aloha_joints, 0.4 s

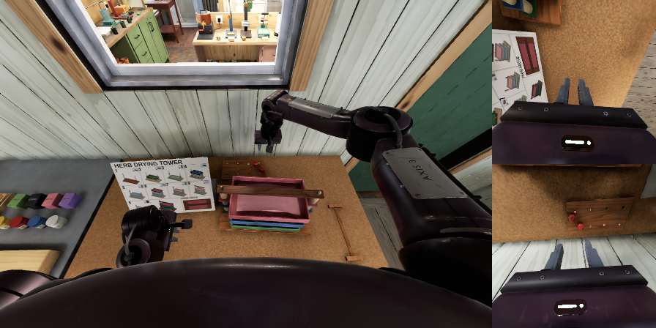R joints 84 11 -105 52 -64 -3 131, 647 -92 248, 22 1 -98, -4 100 0, 42. L joints -42 0 1 141 14 -95 75, 256 249 232, 6 0 -100, -100 1 -6, 16. Torso joints 943. Base. Head 0 54. Camera 127 0 844, 58 0 -82, 0 -100 0
[-0.733, 0.006, 0.022, 2.453, 0.244, -1.660, 1.310, 0.15, 1.465, 0.193, -1.839, 0.915, -1.109, -0.051, 2.285, 0.38, 0.943, 0.000, 0.000, 0.000, -0.001, 0.951]

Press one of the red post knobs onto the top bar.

[-0.736, 0.005, 0.022, 2.454, 0.244, -1.659, 1.309, 0.15, 1.338, 0.031, -1.893, 0.559, -1.001, 0.024, 2.151, 0.38, 0.943, 0.000, 0.000, 0.000, -0.001, 0.951]
